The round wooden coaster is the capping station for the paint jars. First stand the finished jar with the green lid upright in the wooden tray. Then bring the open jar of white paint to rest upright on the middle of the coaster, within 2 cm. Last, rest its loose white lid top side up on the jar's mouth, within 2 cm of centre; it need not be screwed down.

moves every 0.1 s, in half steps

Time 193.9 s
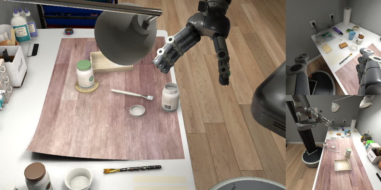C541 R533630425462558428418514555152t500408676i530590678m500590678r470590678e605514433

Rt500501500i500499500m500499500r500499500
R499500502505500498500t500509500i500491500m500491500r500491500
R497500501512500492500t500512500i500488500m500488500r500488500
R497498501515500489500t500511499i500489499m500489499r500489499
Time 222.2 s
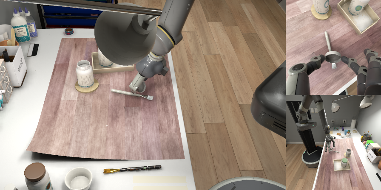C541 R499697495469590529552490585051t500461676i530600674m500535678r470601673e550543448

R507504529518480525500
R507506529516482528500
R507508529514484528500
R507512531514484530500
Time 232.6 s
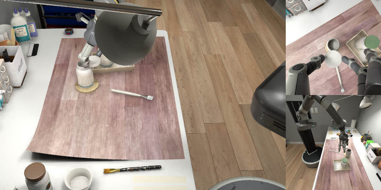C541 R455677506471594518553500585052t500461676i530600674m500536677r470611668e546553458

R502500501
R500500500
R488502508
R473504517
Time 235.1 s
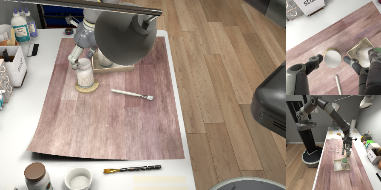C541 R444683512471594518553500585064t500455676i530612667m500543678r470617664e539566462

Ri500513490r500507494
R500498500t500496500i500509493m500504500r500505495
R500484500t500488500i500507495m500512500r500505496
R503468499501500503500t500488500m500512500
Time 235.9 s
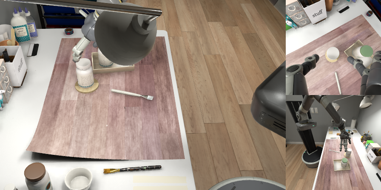C541 R451669508457587526553500585089t500443676i530623658m500555678r470625657e547550456

R547460470515502526500
R540464476516500524500
R529474482512500518500
R518484488507500509500i500503497
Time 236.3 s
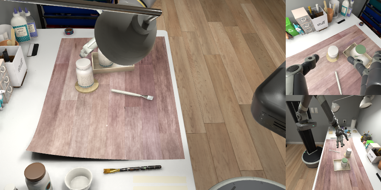C541 R458662503444576534553501585089t500443676i530623659m500555678r470625657e555538445

R509492495505500504500
hold
hold
hold
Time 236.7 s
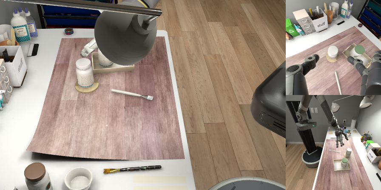C541 R459661503443574536553500585089t500443676i530622659m500555678r470625657e555537442

hold
hold
hold
hold
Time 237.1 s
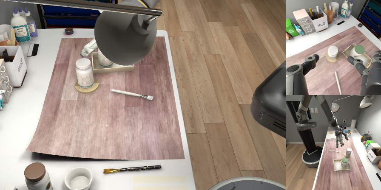C541 R459661503443574536553500585089t500443676i530622659m500555678r470625657e555537442

hold
hold
hold
hold
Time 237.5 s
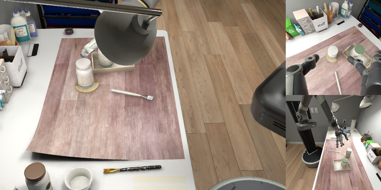C541 R459661503443574536553500585089t500443676i530622659m500555678r470625657e555537442

done
